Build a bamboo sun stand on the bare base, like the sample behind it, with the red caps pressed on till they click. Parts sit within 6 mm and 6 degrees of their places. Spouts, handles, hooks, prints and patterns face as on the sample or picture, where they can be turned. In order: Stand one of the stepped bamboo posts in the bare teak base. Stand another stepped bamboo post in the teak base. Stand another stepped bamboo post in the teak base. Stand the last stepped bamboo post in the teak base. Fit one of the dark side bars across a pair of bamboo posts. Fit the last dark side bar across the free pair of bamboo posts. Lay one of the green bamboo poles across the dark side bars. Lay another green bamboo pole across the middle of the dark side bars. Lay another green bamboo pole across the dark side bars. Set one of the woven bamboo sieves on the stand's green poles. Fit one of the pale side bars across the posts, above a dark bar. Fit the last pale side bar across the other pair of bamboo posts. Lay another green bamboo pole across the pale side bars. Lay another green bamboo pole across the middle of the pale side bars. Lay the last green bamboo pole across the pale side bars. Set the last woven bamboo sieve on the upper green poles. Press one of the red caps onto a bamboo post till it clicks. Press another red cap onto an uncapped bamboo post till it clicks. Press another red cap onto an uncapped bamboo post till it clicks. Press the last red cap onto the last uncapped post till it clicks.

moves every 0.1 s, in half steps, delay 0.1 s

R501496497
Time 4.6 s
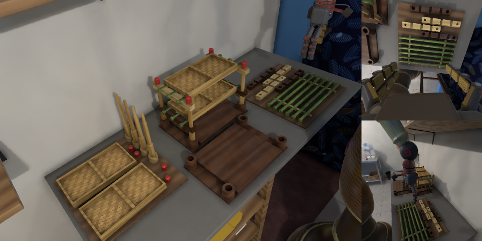C542 R621639498500600501562500578132e641492429

B501503499
B503512496
B506524491
B510537486
B513548483
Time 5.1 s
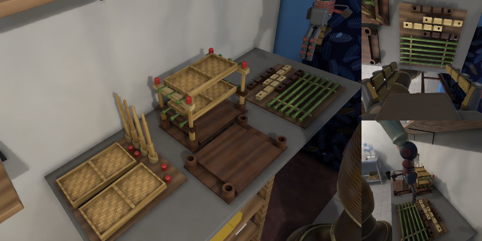C542 R619639495499600500564500577132e638492426

B516557480
B518563478
B519567476
B519568476
B518566476
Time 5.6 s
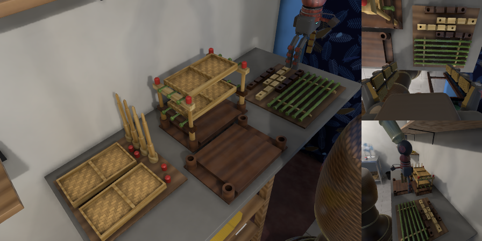C542 R601639480500600501569500572132e617492412

B517562478
B515556480
B513547483
B510536487
B507524491
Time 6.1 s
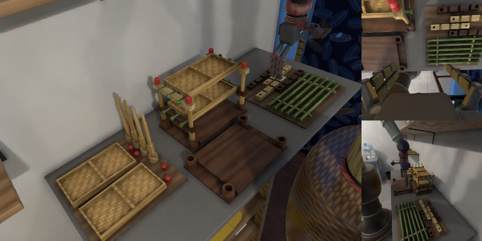C542 R585638467500600501574499567132e596493397

B503512496
hold
hold
hold
hold
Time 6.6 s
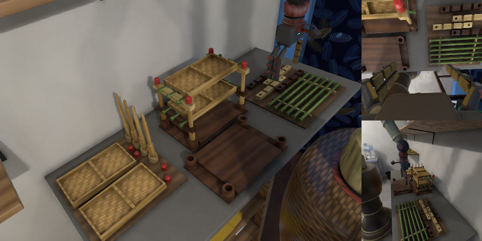C542 R583639465500600501575500566132e591492394

hold
hold
hold
hold
hold
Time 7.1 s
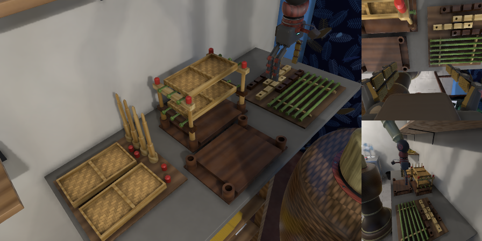C542 R583639465500600501575500566132e591492394

hold
hold
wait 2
R499494496
R499494493
hold
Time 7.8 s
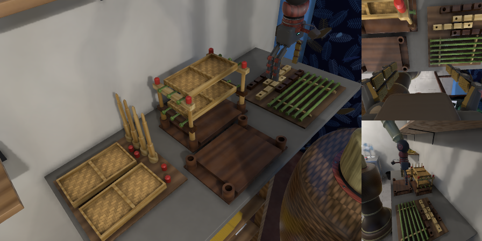C542 R583638465500600501575500566132e591492394

hold
R500496497
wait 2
R500502497
R500514497e497520506
R500530497e498536504
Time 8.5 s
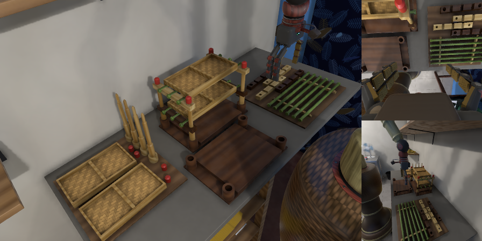C542 R583638465500600501575500566132e591492394

R500544494e497550506
R500548497e497552508
R500548497e497552508
R500544497e497550506
R500544497e497548506
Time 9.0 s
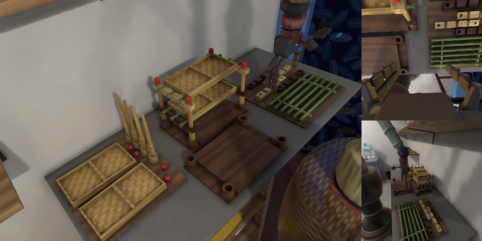C542 R583650465500600500575500566132e591503395

R500540497e498546504
R500540497e497548506
R500538497e497546503
R499540496e498546504
R500540497e498546504
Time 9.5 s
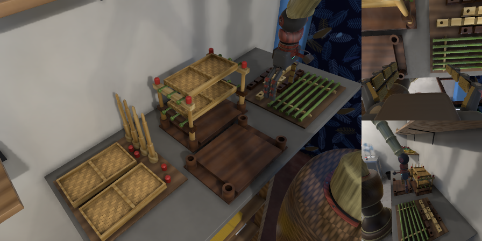C542 R583661465500600500575500566132e591514395

R500540497e498546504
R500534497e499544501
R500520497e499534496
R500506497
hold
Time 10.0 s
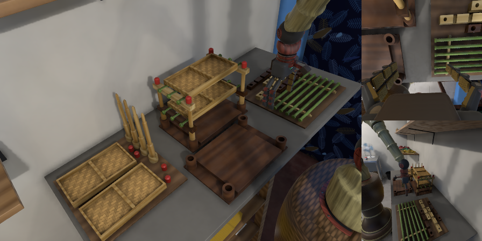C542 R583671465500600500575500566132e591524394

hold
hold
hold
R487484493500500500460
R472470485500500500460
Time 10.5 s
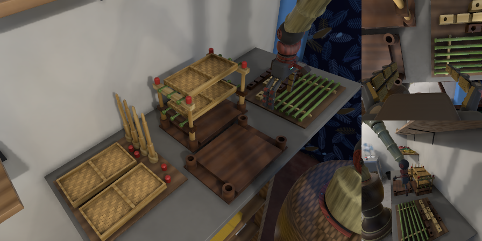C542 R583671465500600500575500566132e591525394

R447454470500500500460
R426454454500500500500
R411458444
R406470438500500500460
R401480436499502501460
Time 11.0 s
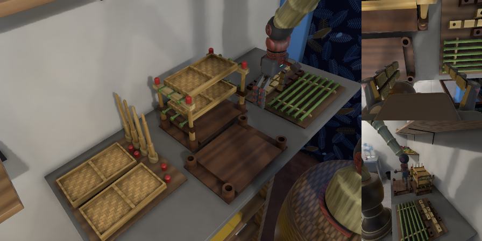C542 R569662457500600501575499566122e586519384

R400488435499502501460
R401492433499502501460
R402494431499500501460
R400496432499500501460
R400498435499500501460
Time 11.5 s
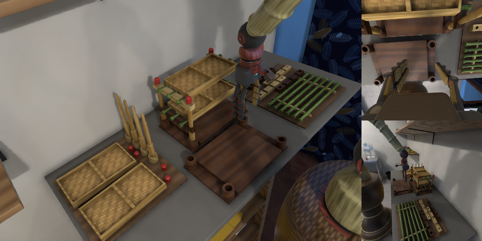C542 R544659441501600501576499565077e578516374

R400502435500502503468
R400502435
R399502436
R397502440
R396504445
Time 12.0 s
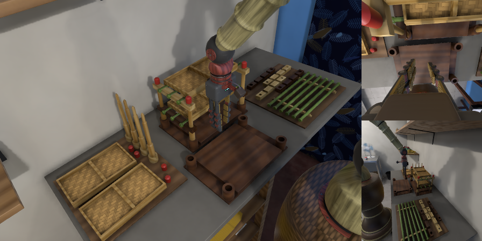C542 R519659425501600502576498564036e569517369

R395504447
R392502456
R389502461
R386502475499498501500
R386502490499496501500
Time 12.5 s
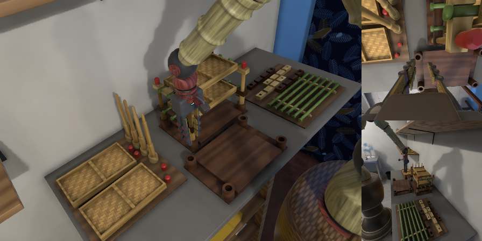C542 R492661413501600502576499564036e555521368

R390502502
R399500510498498504500
R425500511
R452498507500498503500
R479496504
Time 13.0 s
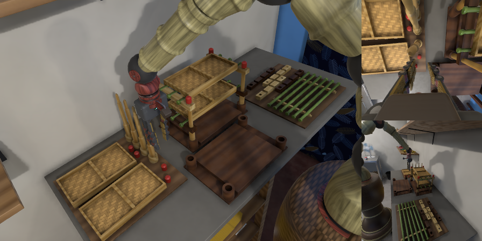C542 R466662413500600501575499566036e539530371

hold
hold
hold
hold
hold
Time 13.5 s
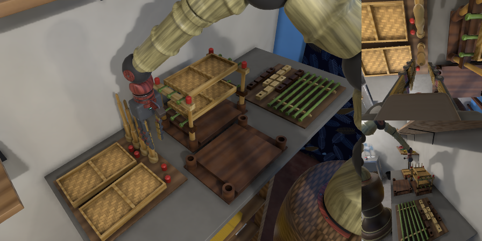C542 R463661413500600501575500567036e537531371

hold
R504498502
R506498503
hold
hold
hold
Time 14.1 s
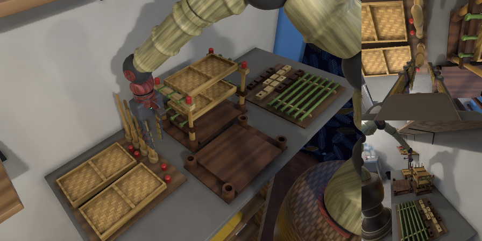C542 R463662414500600501575500567036e537531372

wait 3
R494496508
R485498519500500500491
R474498530
R469500534
R474498530500500503500
R484498521
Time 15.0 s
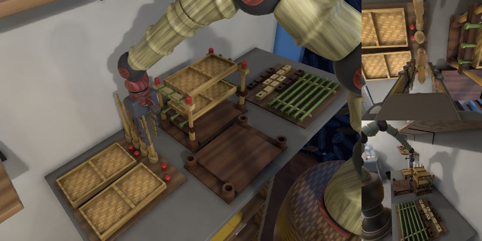C542 R458662419500600500575500567036e534535375

R494496511
hold
hold
R501496499500500500473
hold
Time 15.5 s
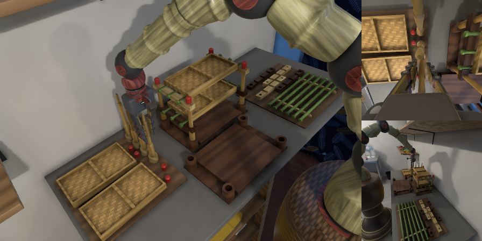C542 R455662422499600500575500567027e532536376

hold
hold
hold
hold
R503494500
